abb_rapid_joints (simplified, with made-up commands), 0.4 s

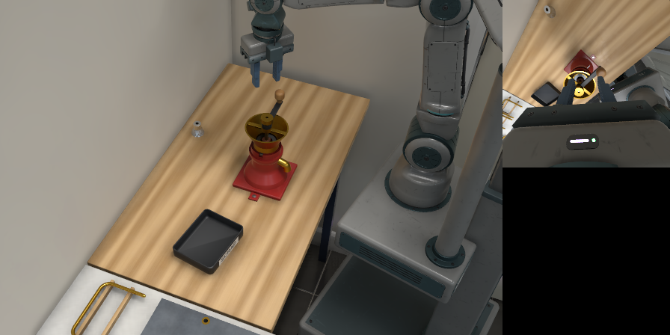R joints -14 2 6 103 0 75 49, 434 135 269, 0 0 -100, -48 -88 0, 42. Torso joints 417. Camera -198 1104 1194, 39 -56 -73, -82 -57 0
MoveAbsJ [-14.0,1.8,6.0,103.2,-0.3,74.8,48.9], v10, fine, tool0;
g_MoveTo 42.4;
Set_torso [417.0];

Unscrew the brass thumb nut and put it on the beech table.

MoveAbsJ [-18.5,0.5,10.1,105.6,0.1,73.8,70.0], v200, fine, tool0;
